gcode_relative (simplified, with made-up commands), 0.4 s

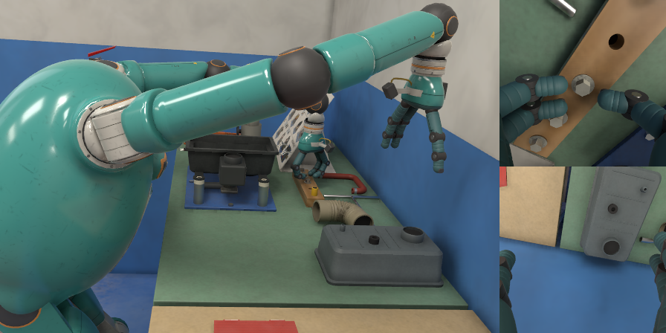R 589 -363 302, 0 0 -100, 0 100 0, 126, tips 0 -75 146, 12 74 147, -12 74 147. L 665 187 42, 1 0 -100, -96 -29 -1, 25, tips 0 21 129, 12 -20 130, -12 -21 130. Base. Camera -44 -1145 572, 34 88 -32, 94 -34 7

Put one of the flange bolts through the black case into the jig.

T2 G91 G1 X0.0 Y0.4 Z-8.9 A0.0 B0.0 C0.3 S24.3
